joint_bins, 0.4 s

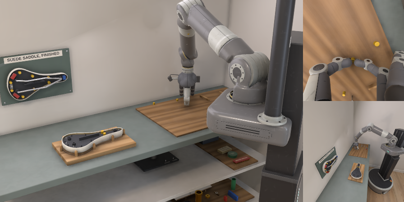R joints 28 60 -29 85 23 53 -17, 479 -462 21, 0 0 -100, 37 -93 0, 5, tips 0 -16 158, 30 119 162, 0 12 159, -30 122 159. Torso joints 863. Base. Camera -241 1350 803, 42 -83 -37, -89 -46 -1

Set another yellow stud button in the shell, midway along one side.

125 115 123 132 118 140 128 0 128 131 127 128 123 132 128 125 127 128 122 132 128 128 128 128
